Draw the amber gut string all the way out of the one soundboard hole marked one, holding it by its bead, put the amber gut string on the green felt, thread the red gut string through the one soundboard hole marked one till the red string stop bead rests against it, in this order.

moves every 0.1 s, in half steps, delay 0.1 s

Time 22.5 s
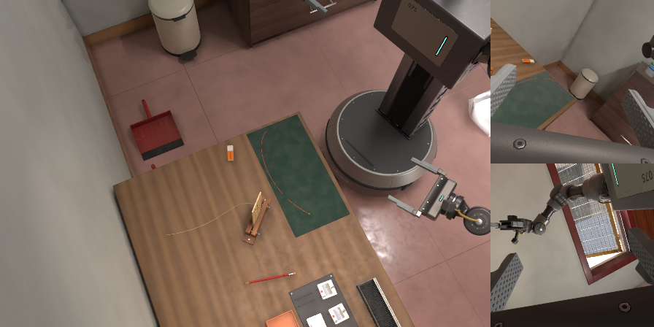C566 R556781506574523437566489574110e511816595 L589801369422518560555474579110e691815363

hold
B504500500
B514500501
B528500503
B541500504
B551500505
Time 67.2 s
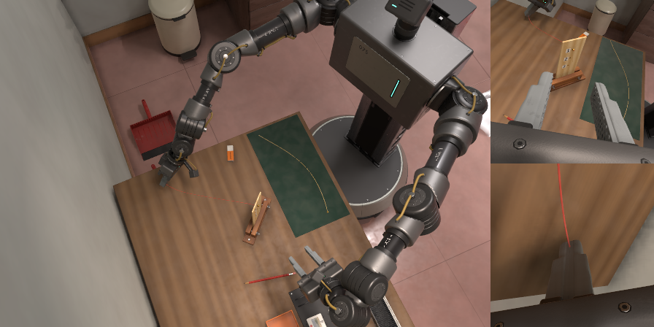C566 R407889398454581462468446422000e467806474 L519810320453550573584500554041e591780340

R507498498
R507496498
R506496499
R506496499
R507498498
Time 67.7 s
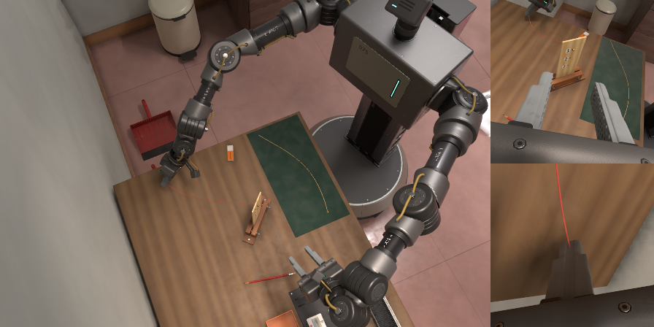C566 R409889398454581462468446422000e467806474 L519810320453550573584500554041e591780340

hold
R504498498
hold
hold
hold
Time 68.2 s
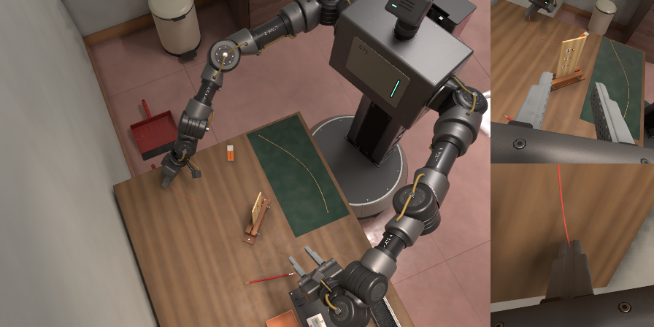C566 R410888397454581462468446422000e467805474 L519810320453550573584500554041e591780340

hold
hold
R500500500500500500520
hold
hold
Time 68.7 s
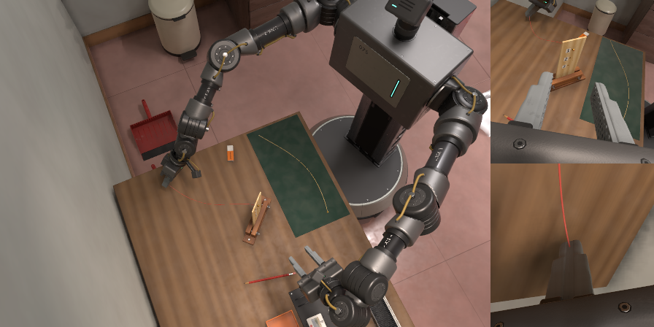C566 R409888398454581462468446422002e467805474 L519810320453550573584500554041e591780340

hold
hold
hold
R503496502500500500504
R511480508
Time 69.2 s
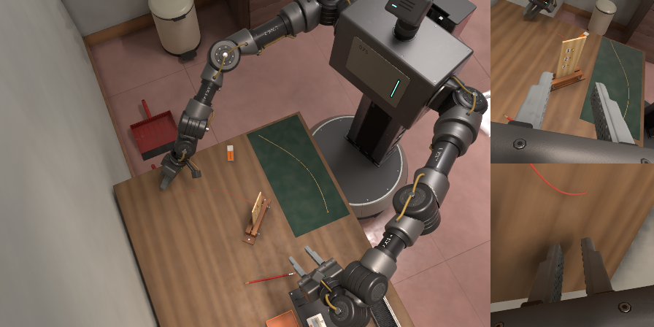C566 R410888397454581462468446422024e467805474 L519810320453550573584500554041e591780340

R520462517500500500507
R530444527
R539434532500500500504e482436554
R540428533e486432552
R540428533500500500503
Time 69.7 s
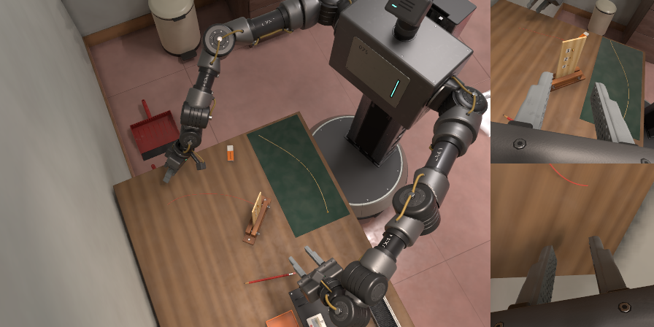C566 R416877403454580462469445422035e462792485 L519810320453550573584500554041e590781340

R539426532
R537434530
R531444526501500498500
R521462518
R511480508
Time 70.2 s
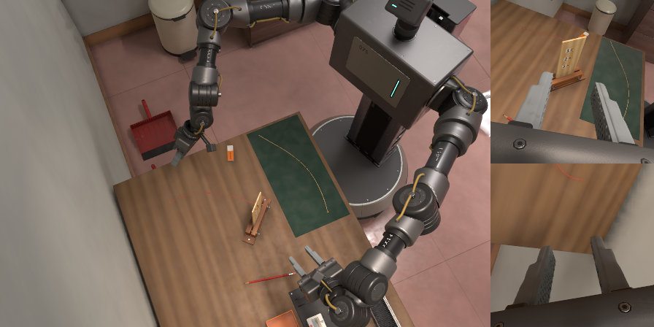C566 R425860411454580462469445422038e461781495 L519810320453550573584500554041e590780340

R503494502501500498503
hold
R500500500500500500500
R500500500
hold
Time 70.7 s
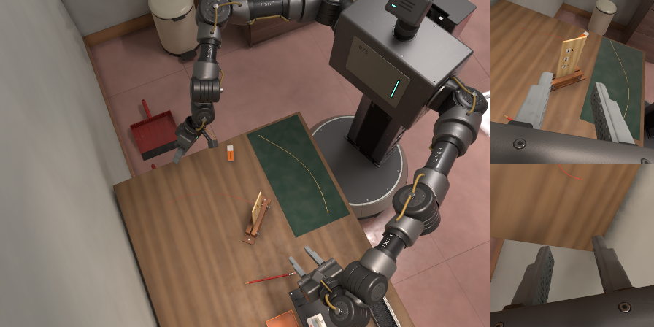C566 R426859411455581462468446422041e461780495 L519810320453550573584500554041e591780340

hold
hold
hold
hold
hold
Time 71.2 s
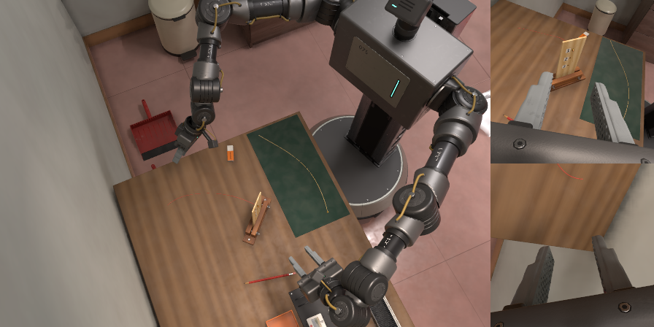C566 R426859411454581462469446422041e461781495 L519810320453550573584500554041e591780340

hold
hold
hold
hold
hold
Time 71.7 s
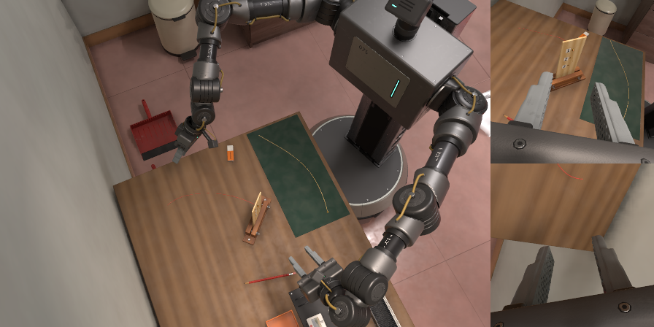C566 R426859411454581462469446422041e461781495 L519810320453550573584500554041e591780340

done
